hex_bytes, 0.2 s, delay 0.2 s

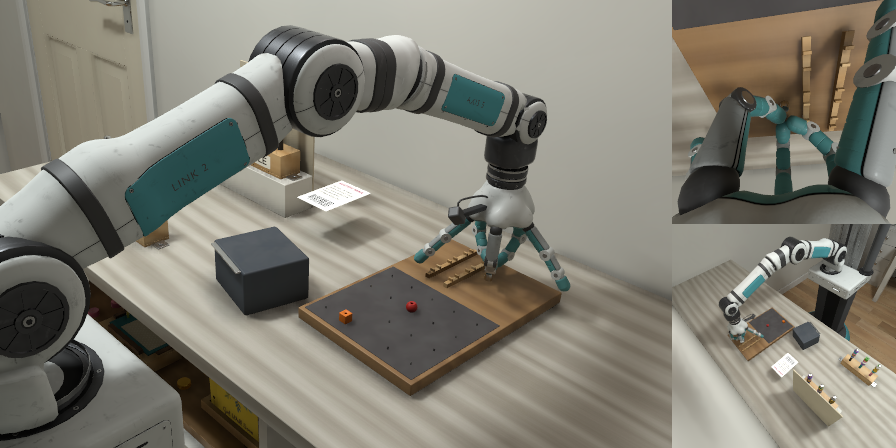R 270 579 991, 0 100 0, 32 0 95, 5, tips 0 -10 132, 111 -36 131, 7 8 132, -7 8 133, -111 -36 130. Base. Camera 622, 2 46 89, 100 -3 0

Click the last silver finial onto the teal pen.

7F97F57728027FF8E4EEB8007C37FE80080080081F8348047E9831803800800800800800800
